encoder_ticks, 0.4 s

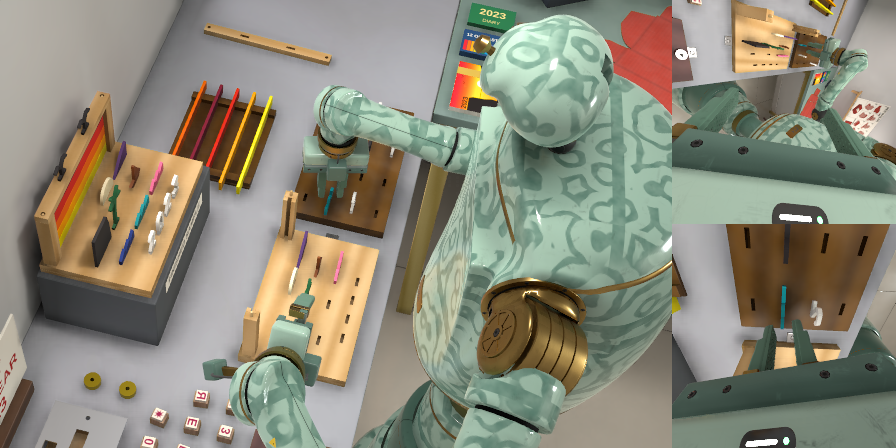R joints -5 14 6 111 63 -131 126, 310 -330 57, 0 1 -100, -98 -19 0, 22. L joints 32 62 -40 128 125 -75 60, 314 140 298, -9 -77 -64, -7 -63 77, 110. Torso joints 466. Base. Camera 269 944 1628, 1 -61 -80, -99 -13 9
1988,2204,2120,3307,2762,561,3477,22,2413,2756,1591,3502,3467,1193,2736,110,466,0,0,2048

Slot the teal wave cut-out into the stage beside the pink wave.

1986,2182,2147,3238,2665,671,3544,22,2413,2756,1591,3502,3467,1193,2736,110,466,0,0,2048
